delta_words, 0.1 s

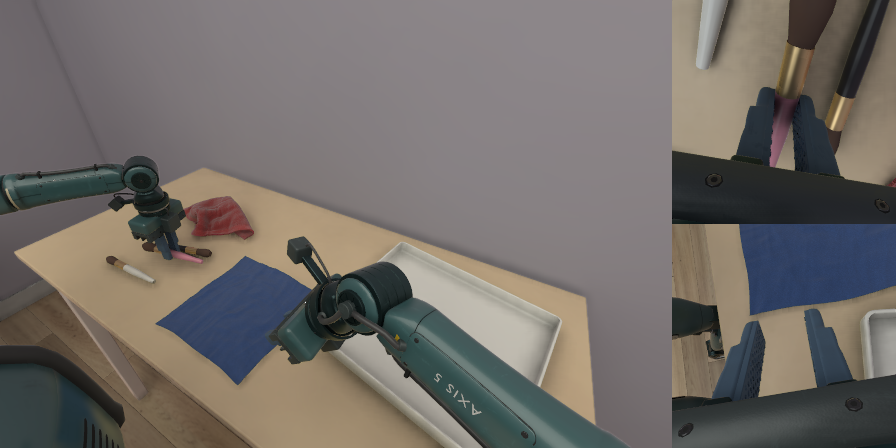R -73 399 294, -56 75 37, 54 -1 84, 32. L -395 501 583, 0 100 0, 31 0 95, 15. Base. Camera 548, 1 58 82, 100 -1 0

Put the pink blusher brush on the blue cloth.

R right 0 L right 26 up 20 near 18 cw 2 close 8 B500500500
